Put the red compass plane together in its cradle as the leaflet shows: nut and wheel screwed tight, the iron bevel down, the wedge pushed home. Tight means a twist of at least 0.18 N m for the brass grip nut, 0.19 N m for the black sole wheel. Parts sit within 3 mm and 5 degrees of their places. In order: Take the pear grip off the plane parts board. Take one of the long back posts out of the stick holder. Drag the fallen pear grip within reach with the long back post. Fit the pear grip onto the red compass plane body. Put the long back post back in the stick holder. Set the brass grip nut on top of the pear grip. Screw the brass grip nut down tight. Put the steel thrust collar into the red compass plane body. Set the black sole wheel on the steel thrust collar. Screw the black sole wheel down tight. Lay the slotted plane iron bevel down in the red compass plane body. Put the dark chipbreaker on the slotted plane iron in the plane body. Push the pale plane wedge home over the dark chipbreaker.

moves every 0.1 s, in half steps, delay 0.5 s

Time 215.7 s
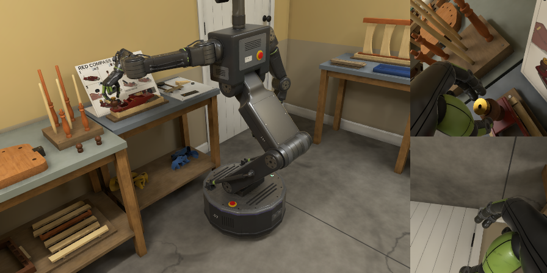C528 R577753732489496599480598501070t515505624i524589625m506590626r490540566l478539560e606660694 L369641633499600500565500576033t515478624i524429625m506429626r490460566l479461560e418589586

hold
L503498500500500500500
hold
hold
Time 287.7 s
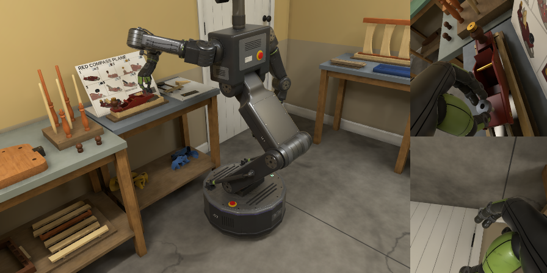C528 R577753732489496599479598501070t515505624i524589625m506590626r490540566l478539560e605659694 L408643668500600500557500582016t515469624i524437625m506438625r490457556l478458551e418568619

hold
hold
L502506501
L502514501500502500500
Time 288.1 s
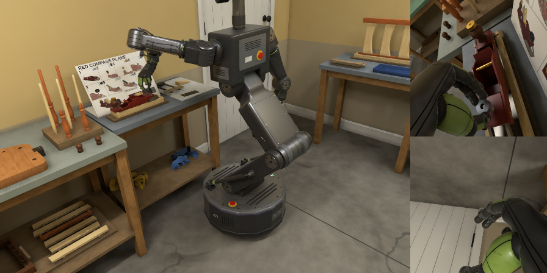C528 R577753732489496599479598501070t515505624i524589625m506590626r490540566l478539560e605659694 L408644667500600500557500582016t514469624i524437625m506438625r490457556l478458551e418568619

L500518500
L501516498
L500512500
L502506501
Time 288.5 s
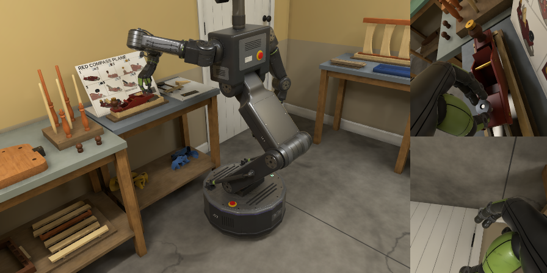C528 R577753732489496599479598501070t515505624i524589625m506590626r490540566l478539560e605659694 L408645667500600500557500582016t513469624i523438625m506438624r490457556l478458551e418569619

hold
Lt502489497
hold
hold
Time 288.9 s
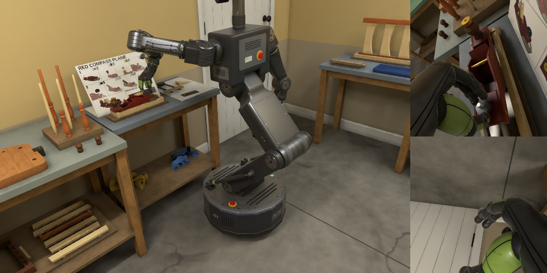C528 R577753732489496599479598501070t515505624i524589625m506590626r490540566l478539560e605659694 L408648667500600500557500582016t513469624i523437625m506438624r490457556l478458551e418571620

L500500500
Lt500493498i500503499m500504498
Lt500499500i500501500m500501500
Lt500502500i500498500m500498500
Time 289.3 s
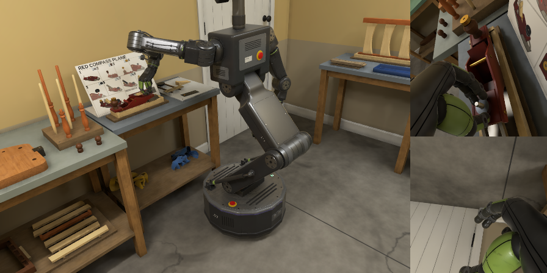C528 R577753732489496599479598501070t515505624i524589625m506590626r490540566l478539560e605659694 L408649667500600500557500582016t513469624i523437625m506438624r490457556l478458551e418571620

Lt500504500i500496500m500496500
Lt500508500i500492500m500492500r500501501l500501501
Lt501510500i500491500m500490501r500503503
Lt501507500i500494500m500493501r500502506l501502505
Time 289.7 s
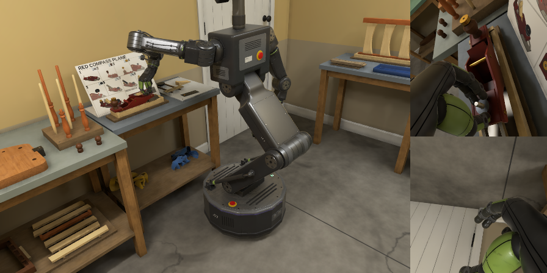C528 R577753732489496599479598501070t515505624i524589625m506590626r490540566l478539560e605659694 L408649667500600500557500582017t514469624i524437625m506438624r490457556l478458551e418571620

Ll501501504
Lt501500500r500500503
Lt500499500r500500502l500499503
Lr500500502l500500503
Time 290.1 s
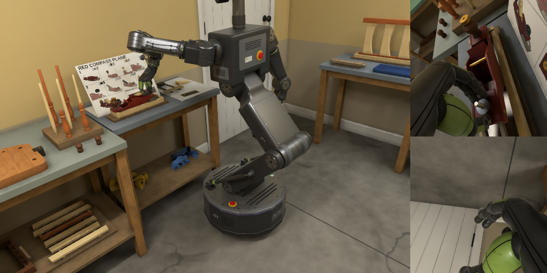C528 R577753732489496599479598501070t515505624i524589625m506590626r490540566l478539560e605659694 L408649667500600500557500582025t514473624i524433625m506434624r490458556l478459551e418571620

hold
Lr500500502
Lr500500502l500500501
Lr500500502
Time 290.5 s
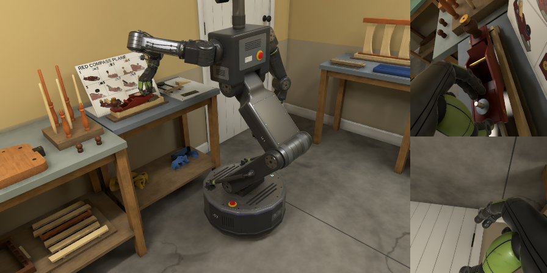C528 R577753732489496599479598501070t515505624i524589625m506590626r490540566l478539560e605659694 L408649667500600500557500582037t515480624i524427625m506427625r490460562l479460556e418571620

L500490500t500510500i500490500m500490500
L500472500t500516500i500484500m500485500r500500501l501501501
L504454505500502500500i500486500m500486500e507470497
L510436514500510500500e510462500
L520432537500524500500
L539452572500546500500
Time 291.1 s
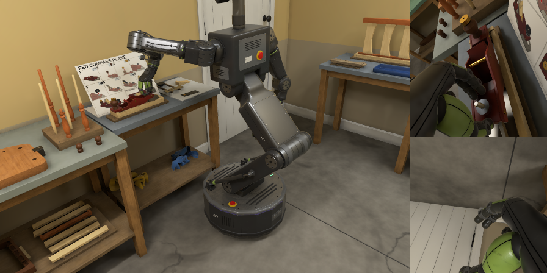C528 R577753732489496599479598501070t515505624i524589625m506590626r490540566l478539560e605659694 L408649667500600500557500582037t515479624i524427625m506427625r490460565l478460559e418571620

L552474599498564499500
L557492607498572499500e523486568
L551500608500572500500e523490561
L540506609501574498500e522498555
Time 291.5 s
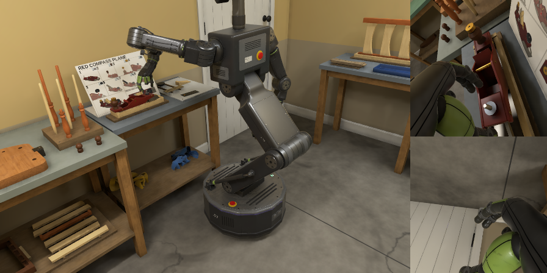C528 R577753732489496599479598501070t515505624i524589625m506590626r490540566l478539560e605659694 L409640669500600500560500580067t515494624i524412625m506412625r490460566l479461560e419566620

L524512608501572498500
L504516611503572500500
L489522612503572500500
L476526613501572498500e506530529
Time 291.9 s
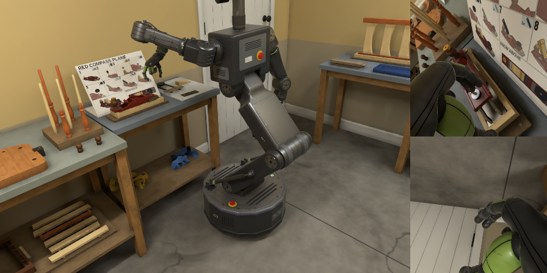C528 R577753732489496599479598501070t515505624i524589625m506590626r490540566l478539560e605659694 L419634688500600499588500548068t515495624i524412625m506412625r490460566l479461560e423561631

L470530614501572498500e508538533
L467536614503572500500e510548537
L471544602503564500500
L477554574503544500500
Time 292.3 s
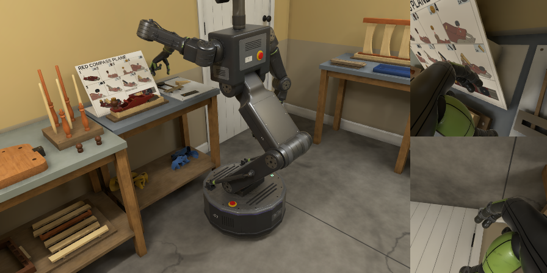C528 R577753732489496599479598501070t515505624i524589625m506590626r490540566l478539560e606659694 L425636715500600499599500487068t515495624i524412625m506412625r490460566l479461560e428565644

L484560547504526501500
L490554525504510501500
L493542510
L494528501
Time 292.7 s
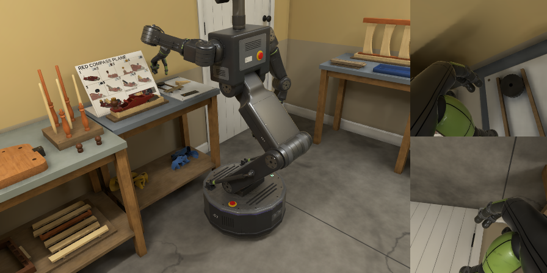C528 R577753732489496599479598501070t515505624i524589625m506590626r490540566l478539560e606659694 L420642737500600498582499443068t515495624i524412625m506412625r490460566l479461560e430572651

L497514500
L498506499
hold
hold
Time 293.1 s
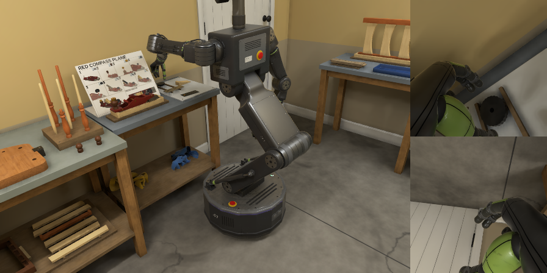C528 R577754732489496599479598501070t515505624i524589625m506590626r490540566l478539560e605659694 L416654749500600499567499426068t515495624i524412625m506412625r490460566l479461560e433584658

hold
hold
hold
L500496497
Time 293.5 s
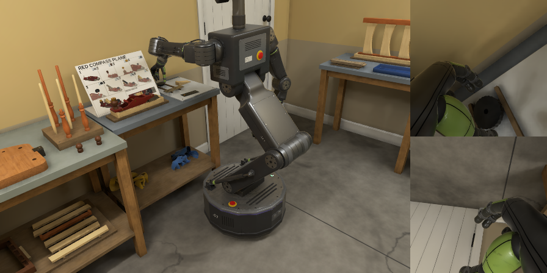C528 R577753732489496599479598501070t515505624i524589625m506590626r490540566l478539560e605659694 L416659750499600500567500426068t515495624i524412625m506412625r490460566l479461560e434587659

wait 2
L500498497
hold
Lt500497500i500502500m500503500
L498500496t500494500i500503500m500502500l500500499
L497504493501500498500t500497500i500502500m500502500l500499500
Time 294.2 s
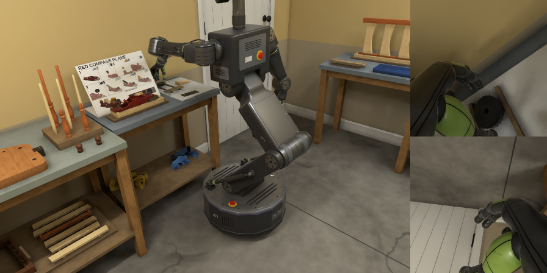C528 R577754732489496599479598501070t515505624i524589625m506590626r490540566l478539560e605659694 L416659750499600500567500426068t515495624i524412625m506412625r490460566l479461560e434587659

L499514492l500499500
L499520494l500500501
L498518496
L498514499e504506505
L501510498e504500505
L501504498
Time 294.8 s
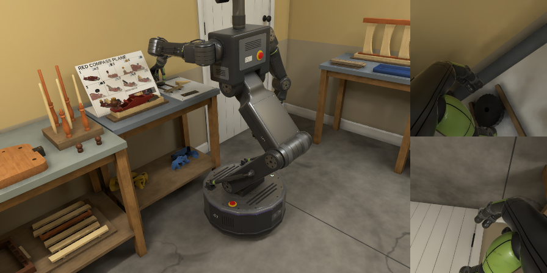C528 R577754732489496599479598501070t515505624i524589625m506590626r490540566l478539560e605659694 L415660749500600500567500426062t515491624i524414625m506414625r490460566l479461559e433587658

L501500498
hold
hold
hold
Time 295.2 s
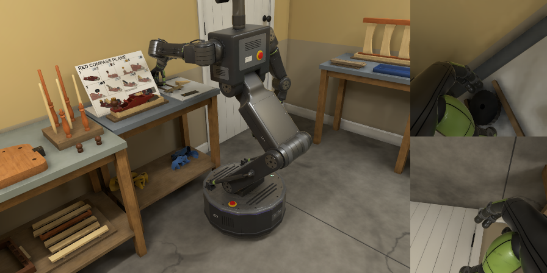C528 R577754732489496599479598501070t515505624i524589625m506590626r490540566l478539560e605659694 L415664749500600500567500426063t515492624i524414625m506414625r490460566l479461560e433589658

Lt500490500i500510500m500509500
Lt500488500i500513500m500512500
Li500511500m500511500
Lt500496500i499500500m500500499l500500499
Lt501488499i499503500m500502499r500500497l500500497
Lt501480497i499506499m500505498l501500497
Li499508499m500507499r500500497
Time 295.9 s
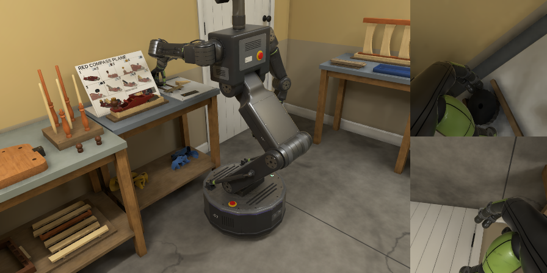C528 R577754732489496599479598501070t515505624i524589625m506590626r490540566l478539560e606660694 L415664749500600500567500426060t515490624i524416625m506415625r490460566l479461560e434589658

Lt502479496i499512498m500511498r500500497l501499497
Lr500500497
hold
Lr500500497l500500498
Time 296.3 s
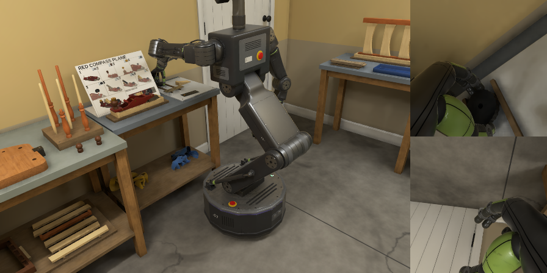C528 R577754732489496599479598501070t515505624i524589625m506590626r490540566l478539560e606660694 L415664749500600500567500426048t515484625i524421626m506421625r490460565l479461558e434589658

L500492497
L500480497
L501460498r500499498l500499498
L502438497
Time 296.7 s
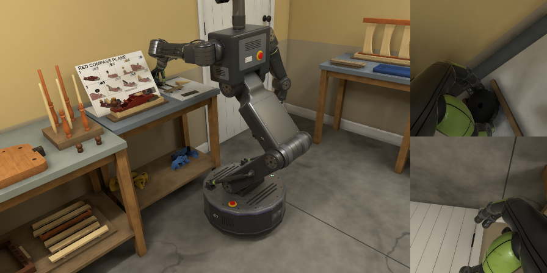C528 R577754732489496599479598501070t515505624i524589625m506590626r490540566l478539560e606660694 L415664749500600500567500426047t515483624i524422625m506422625r490460561l479460555e434589658

L504424481500488500500
L513422443500464500500r499499499l500499499e482432470
L524432411500442500500e483422458
L526450395500432500500
L527468389500428500500r500499499
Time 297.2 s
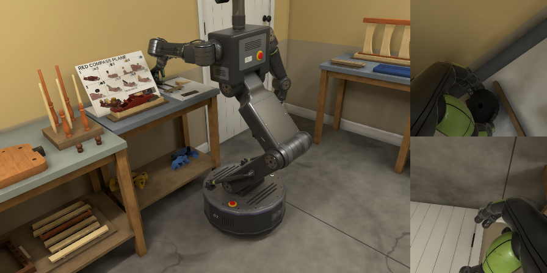C528 R577754732489496599479598501070t515505624i524589625m506590626r490540566l478539560e606660694 L415661749500600500567500426047t515484625i524422625m506422625r490460558l479460553e433587658

L526474388499426502500
L522476390497426500500e494470474
L512476390498428499500e493476473
L499478391498428499500e488482465
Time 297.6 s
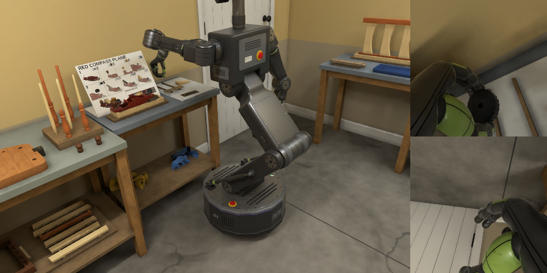C528 R577753732489496599479598501070t515505624i524589625m506590626r490540566l478539560e605659694 L418645738500600501583500444047t515484625i524422625m506422625r490459557l478458551e429574651

L482482394498428499500e485490460
L467484395498426499500e480496449
L454486396500426497500e477502439
L449490400498432499500e479502436
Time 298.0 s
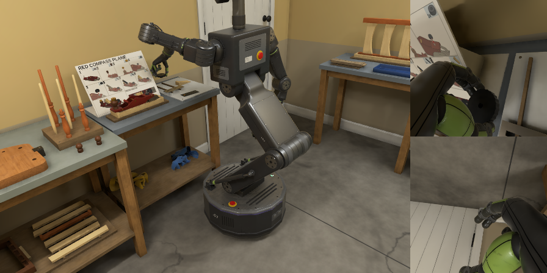C528 R577753732489496599479598501070t515505624i524589625m506590626r490540566l478539560e605659694 L424639712500600502600500502047t515484625i524422625m506422625r490458556l478458551e427565642

L453498410498442499500
L463508427498458499500
L474516450498478499500
L483520468498492499500
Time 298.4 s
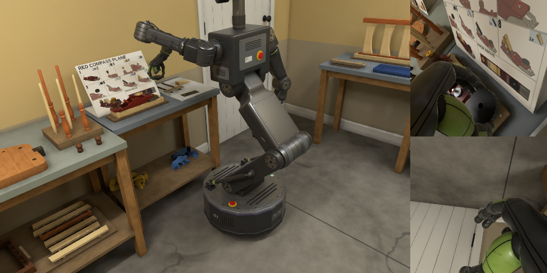C528 R577753732489496599479598501070t515505624i524589625m506590626r490540566l478539560e605659694 L419636689500600502584499553047t515484625i524422625m506422625r490458556l478458551e422564631

L490516480
L495510489
L498502496
hold
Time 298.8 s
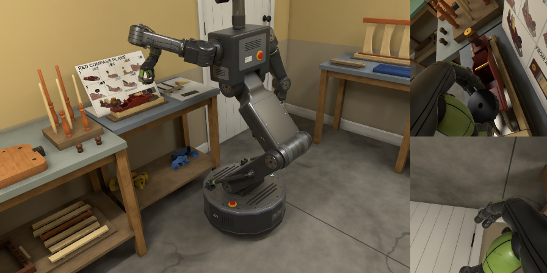C528 R577753732489496599479598502070t515505624i524589625m506590626r490540566l478539560e605659694 L411636673500600503560498580047t515484625i524422625m506422625r490458556l478458551e420565621

hold
hold
hold
L502498501
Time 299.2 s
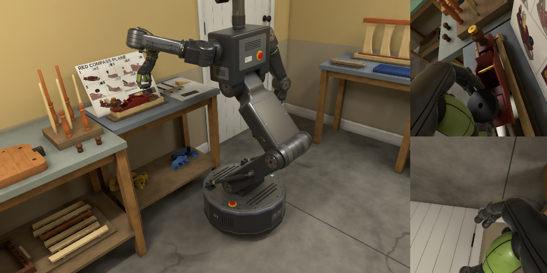C528 R577753732489496599479598501070t515505624i524589625m506590626r490540566l478539560e605659694 L408640668501600502557498582047t515484625i524422625m506422625r490458556l478458551e418567617

L503498502
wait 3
L500498500500498500500
L500502500500498497500
L501504498499498494500
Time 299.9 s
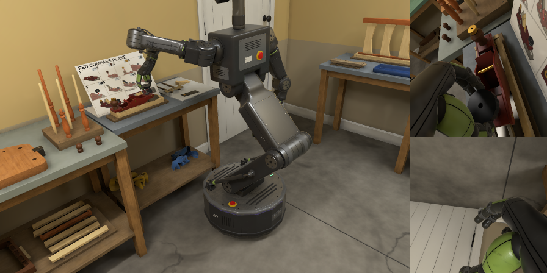C528 R577753732489496599479598501070t515505624i524589625m506590626r490540566l478539560e605659694 L408640668501600502557498582047t515484625i524422625m506422625r490458556l478458551e418567617

L502504497
L502504497
L502504497
L501504498
L500504500
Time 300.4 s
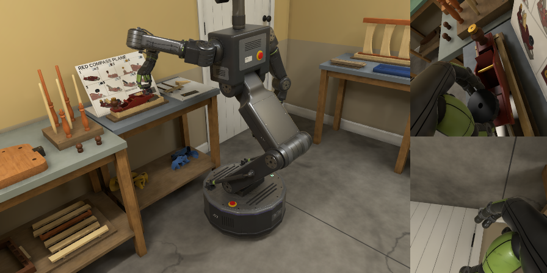C528 R577753732489496599479598501070t515505624i524589625m506590626r490540566l478539560e605659694 L408640668502600502557498582047t515484625i524422625m506422625r490458556l478458551e418568618

L500506500
L500508500
L500508500
L502506501
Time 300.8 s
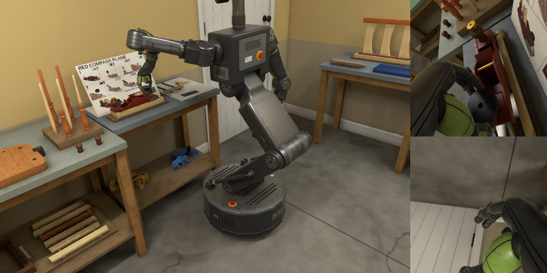C528 R577753732489496599479598501070t515505624i524589625m506590626r490540566l478539560e605659694 L408642667503600501556497583047t515484625i524422625m506422625r490458556l478458551e418569617

L502504501t500479496r500499499
hold
L502496501
hold
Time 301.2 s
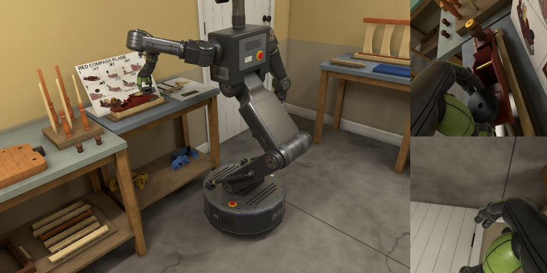C528 R577753732489496599479598501070t515505624i524589625m506590626r490540566l478539560e605659694 L408644667503600501556497583047t515484625i524422625m506422625r490458556l478458551e418570618

hold
hold
hold
hold
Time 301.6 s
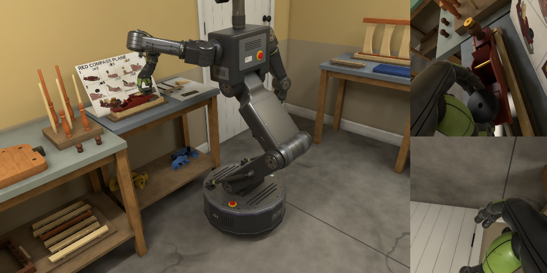C528 R577753732489496599479598501070t515505624i524589625m506590626r490540566l478539560e605659694 L408645667503600501556497583047t515483625i524422625m506422625r490457556l478458551e418570618

L502498501t501481496m500509498
L502498501499502504500t501482497i499510499
L502498501498510506500t501484497m500508498
L502500501498544503500i499509499
L500500500500576500500t500486498m500507499
L501498498501590498500
L501500498500592500500t501487498i499509499
L500500500500592500500
L500500500501592498500i499508499
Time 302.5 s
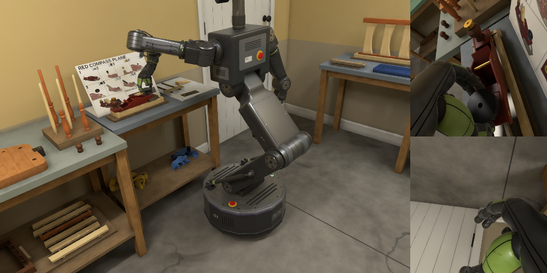C528 R577753732489496599479598502070t515505624i524589625m506590626r490540566l478539560e605659694 L408645667501600500559499581047t515483624i524422625m506421625r490457556l478458551e418570618

L500500500501592498500
L500500500500592500500
L500500500500592500500
L503500500501592498500
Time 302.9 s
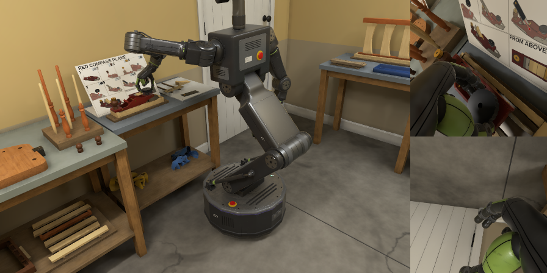C528 R577753732489496599479598502070t515505624i524589625m506590626r490540566l478539560e605659694 L408645667500600500595500531047t514484624i524422625m506421626r490457556l478458551e417570606

L503500500500592497500
L503502500500592497500
L504500501501590496500
L504500501501584491500
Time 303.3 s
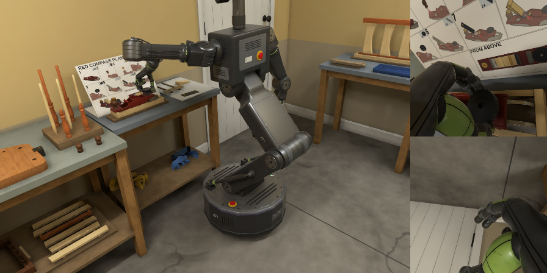C528 R577753732489496599479598502070t515505624i524589625m506590626r490540566l478539560e605659694 L408645667500600500593500462047t515484624i524422625m506421626r490457556l478458551e420574585

L504500501501584491500
L503500502501596498500
L503500502502604504500
L503500502502602501500
